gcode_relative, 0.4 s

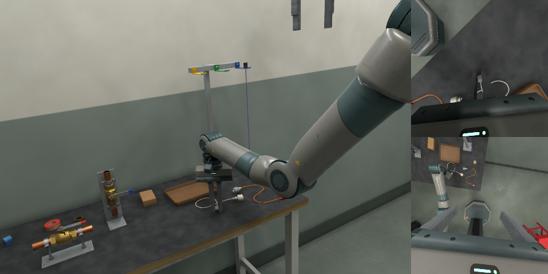R 522 30 628, 0 0 -100, 0 -100 0, 128. L 662 358 15, 0 1 -100, 52 86 0, 13. Camera -193 806 585, 86 -43 -29, -47 -88 -9

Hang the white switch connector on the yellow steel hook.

T1 G91 G1 X0.2 Y0.3 Z-0.1
T2 G91 G1 X0.9 Y-12.6 Z68.4 A12.2 B-2.1 C-12.1 S0.3
